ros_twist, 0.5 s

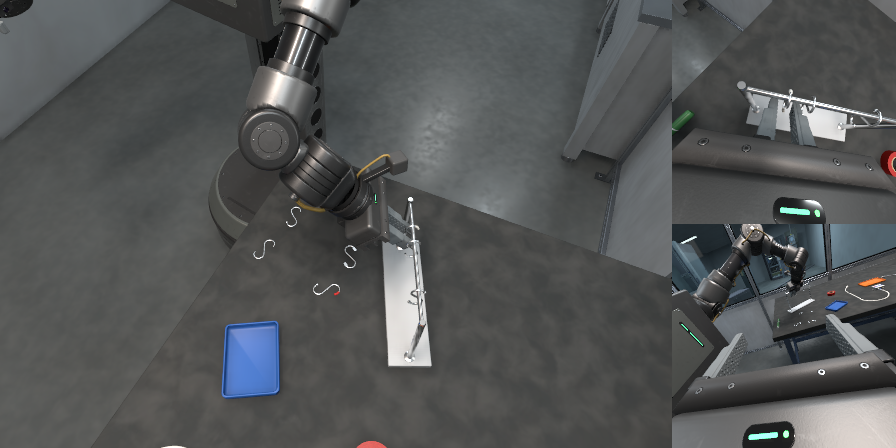R 469 -61 302, -13 99 -7, 99 13 -8, 110. L 400 688 128, -37 54 -76, 82 57 0, 18. Camera 785 833 754, -45 -33 -83, -57 82 -1

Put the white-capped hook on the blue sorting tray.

right_twist: {linear: {x: 0.000, y: 0.000, z: 0.000}, angular: {x: 0.00, y: 0.00, z: 0.00}}
right_gripper: {position: 0.110}
left_twist: {linear: {x: -0.004, y: 0.006, z: -0.007}, angular: {x: 0.00, y: 0.00, z: 0.00}}
left_gripper: {position: 0.000}
